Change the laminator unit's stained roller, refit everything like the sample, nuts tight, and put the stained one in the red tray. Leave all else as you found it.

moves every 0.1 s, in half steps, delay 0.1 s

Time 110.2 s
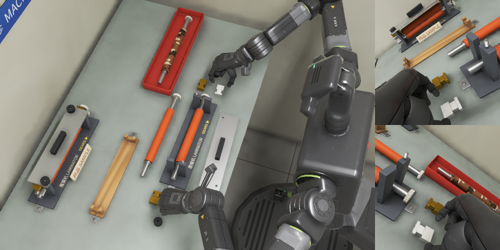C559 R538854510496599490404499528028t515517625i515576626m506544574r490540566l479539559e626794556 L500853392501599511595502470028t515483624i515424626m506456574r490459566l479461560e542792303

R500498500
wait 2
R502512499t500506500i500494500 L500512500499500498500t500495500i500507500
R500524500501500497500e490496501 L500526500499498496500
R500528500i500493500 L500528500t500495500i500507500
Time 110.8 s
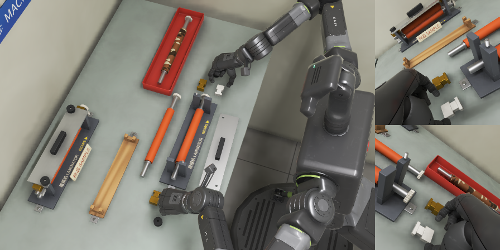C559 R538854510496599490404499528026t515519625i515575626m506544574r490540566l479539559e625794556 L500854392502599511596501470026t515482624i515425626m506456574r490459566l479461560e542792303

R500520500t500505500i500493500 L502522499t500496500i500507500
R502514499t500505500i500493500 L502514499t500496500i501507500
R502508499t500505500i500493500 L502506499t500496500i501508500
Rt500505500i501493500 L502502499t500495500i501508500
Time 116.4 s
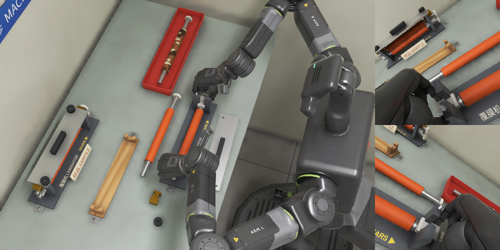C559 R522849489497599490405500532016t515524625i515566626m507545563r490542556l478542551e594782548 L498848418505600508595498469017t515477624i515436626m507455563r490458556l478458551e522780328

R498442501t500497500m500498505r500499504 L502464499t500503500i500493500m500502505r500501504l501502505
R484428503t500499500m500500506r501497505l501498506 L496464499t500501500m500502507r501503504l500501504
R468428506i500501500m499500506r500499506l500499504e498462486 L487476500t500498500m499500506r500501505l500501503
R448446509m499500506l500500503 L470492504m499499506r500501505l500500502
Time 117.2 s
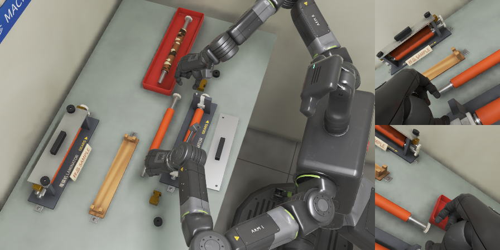C559 R506834492497599490405501532021t515522625i515572626m506543573r490540565l478540558e590775544 L487845419504599509595499469021t515478624i515428625m506456574r490460565l478460557e522779329

R454582509501498502500e475530494 L435534507501500502500l500500502e482520523
R475578506e471536495 L449526506e489518516
R490558501l500499501 L463518504e490514514
R500534500 L482510502503500501500e494508508
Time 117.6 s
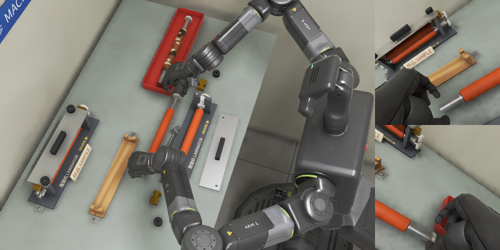C559 R497849494497599490405500531021t515522625i515572626m506543574r490540566l479540559e582781541 L475851420504599510595499469021t515478624i515428625m506456574r490460566l478461559e519782334

hold
hold
R502496499
hold
R502506499t500506500i500493500 L502504499t500495500i500503500
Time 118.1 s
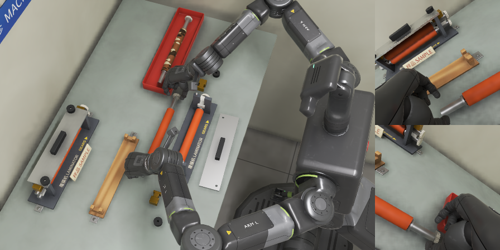C559 R497852494497599490405500531021t515522625i515572626m506543574r490540566l479539560e581784541 L473852421504599511595500469021t515478624i515428625m506456574r490460566l478461559e518783334

R500518500 L502518499498500501500
R500528500i500492500 L502526499t500495500i500503500
R500524500t500505500i500492500 L503526501t499496500i499503500
R503518501t500504500i501493500 L503518501t499496500i499503500
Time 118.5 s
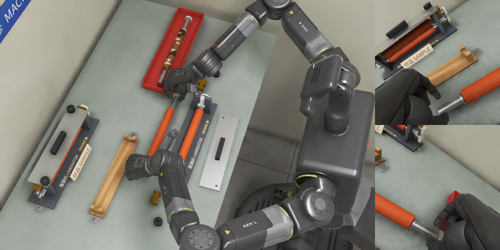C559 R497856494497599490405500531012t515527625i515564626m506543574r490540566l479539560e580785541 L473856421503599510595500469014t515473624i516431625m506456574r490460566l478461559e518785335

R504508499t500504500i501492500 L502508499t500496500i500504500
R504504499t500505500i501492500 L502502499t500496500i500504500
R502502499t500501500i500496499 L502502499t500496500i500504500
Rt501507498i502490496m500500499r500500499l500501499 Lt500501500i500504500
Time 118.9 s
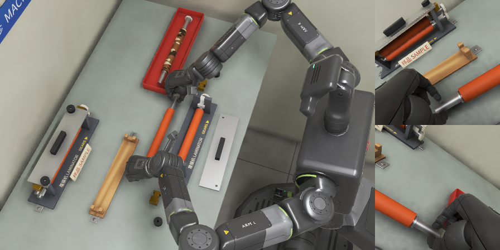C559 R497858494496599490405500531005t515531625i516558627m506543574r490540566l479539560e580787541 L473858421503599510595500469008t515469625i515435625m506456574r490460566l478461559e517786335

Rt501515495i502485494m500500497r500500497l501500497 Li500504500
Rt501519493i503483492l501500497 L502498499i500505500
Ri503483493m500500497r500500497l501501497 Li500505500
Rm500500497r500500497l501501497 Lt500499500i500501500
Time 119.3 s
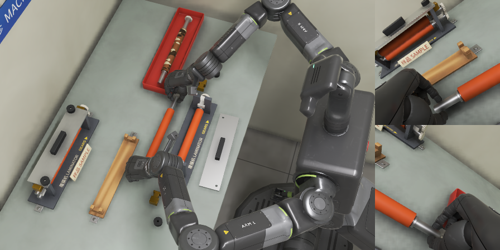C559 R497858494497599490405500531004t515531624i516557626m506543571r490540563l479539557e580787541 L473859421504599510595500469007t515470625i515440626m506456574r490460566l478461559e517787335

Rt501517495m500500497 Lt501493498i501504498m500500499r500500499l501500499
Rm500500497r500500497l500500498 Lt501487496i501510496m500500497r500500497l501500498
Lt502482494i503515494l501500497
R503496501m500500497r500501497l500500498 L502494499m500500497r500500497
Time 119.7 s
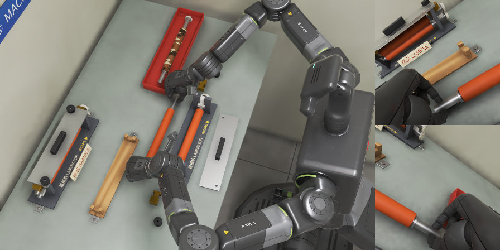C559 R497858494497599490405500531004t515532624i516557626m507544568r490540560l479540554e580787541 L473859421504599510595500469004t515468624i516441625m506456572r490460564l479460558e517787335

R503490501 L502486499i503515494m500500497r500500497l500500498
R504468499m500500497r500501498l500501498 L504464501t501485495m500500497r500500497l500500498
R508440497 L508440499m500500497r500500497l500500498e509472495
R520414498 L522416497e515456487
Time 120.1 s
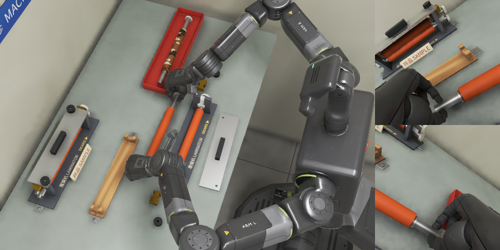C559 R497855494497599490405500531004t515532624i516557626m507544565r490541557l479541552e580786541 L473855421504599510595500469003t515467624i517442625m506456569r490460561l479460555e517786335

R536402494m500501498r499501499l500501499 L538404494m500500497r500499497l500499498e523456482
R554402491 L556404492e526458477
R566410489 L566410489m500500497r500499498l500499498e527464474
R578430487 L576428488e527468474
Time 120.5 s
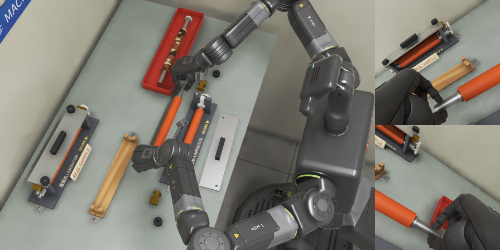C559 R505837493496599490405500532004t515532624i516557626m507545563r490542556l478542551e587778543 L481837419503599510595500469004t515467624i517442625m506456566r490459558l478459553e522777331

R580448486 L580448488m500499498r500499498l500499498e525474475
R568480488 L570482489
R552508491 L552510491
R530532494 L528532495m500500499r499498499
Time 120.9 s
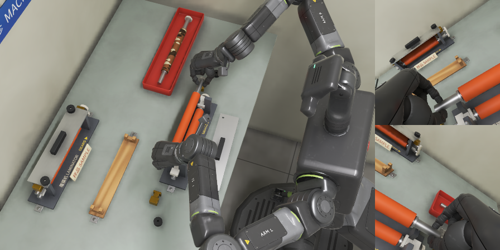C559 R520829490496599490405499532004t515532624i516557626m507545563r490542556l478542551e597773547 L496829417503599510595500469004t515467624i517442625m506455563r490458556l478458551e527772326

R514540498 L514540498500500500500
R506530498 L506528500
hold
hold
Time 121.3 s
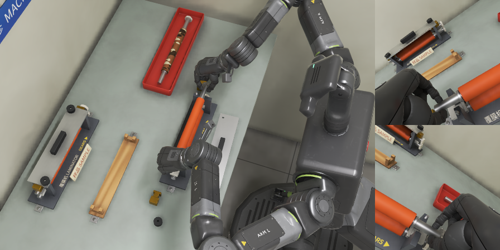C559 R523836490497599490405500532004t515532624i516557626m507545563r490542556l478542551e598777548 L498836417503599510595500469004t515467624i517442625m506455563r490457556l478458551e526775325

L504496499
hold
hold
R500496500 L502500499
